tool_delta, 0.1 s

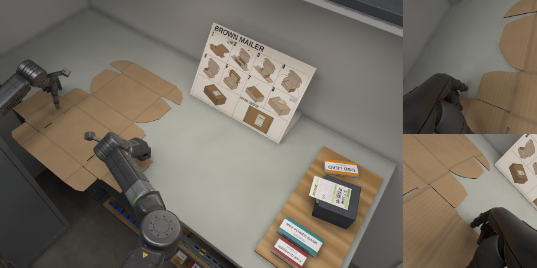R -221 965 625, -3 100 -6, 48 7 87, 67, tips 15 -12 123, 15 96 126, 6 43 74, -10 40 66, -22 39 60. L -560 945 917, 1 100 -7, 20 -8 -98, 70, tips 15 12 123, 15 -103 125, 6 -43 74, -10 -40 66, -21 -39 60. Base. Camera 1832, 1 79 61, 100 -1 0

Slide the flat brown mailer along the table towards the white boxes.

R500499503501500500498t500500500i500495501m500500500r500500500l500500500 L499503505499501499501t500500500i500497499m500500500r500500500l500500500 B500500500
